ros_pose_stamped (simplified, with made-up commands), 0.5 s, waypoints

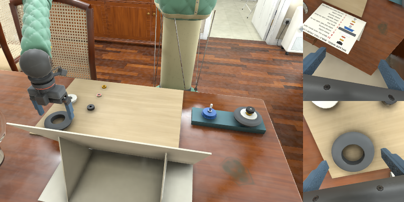R 888 -508 55, 0 0 -100, 11 99 0, 110. L 934 74 512, 30 -33 -90, 5 94 -33, 110. Camera 1414 -126 578, -77 -5 -64, -7 100 1
right_pose: {position: {x: 0.8879, y: -0.5084, z: 0.0549}, orientation: {x: 0.053, y: 0.999, z: 0.001, w: 0.001}}
right_gripper: {position: 0.1100}
left_pose: {position: {x: 0.9341, y: 0.0739, z: 0.5125}, orientation: {x: 0.000, y: 0.974, z: -0.168, w: 0.153}}
left_gripper: {position: 0.1100}

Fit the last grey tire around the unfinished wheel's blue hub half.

right_pose: {position: {x: 0.8887, y: -0.5091, z: 0.0234}, orientation: {x: 0.053, y: 0.999, z: 0.001, w: 0.000}}
left_pose: {position: {x: 0.9346, y: 0.0738, z: 0.5121}, orientation: {x: 0.000, y: 0.974, z: -0.169, w: 0.153}}
